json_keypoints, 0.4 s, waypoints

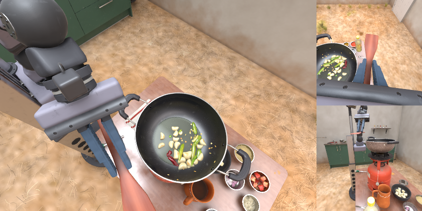R 37 -560 561, -21 -62 -76, -94 33 0, 20. Camera 62 -642 912, 33 30 -90, 68 -73 1
{"arm": {"points": [62.5, -485.8, 652.3, 55.8, -566.4, 561.4, 17.7, -553.1, 561.4]}}

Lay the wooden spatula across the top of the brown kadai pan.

{"arm": {"points": [160.2, -511.0, 666.1, 137.4, -586.2, 574.8, 119.1, -577.8, 574.7]}}
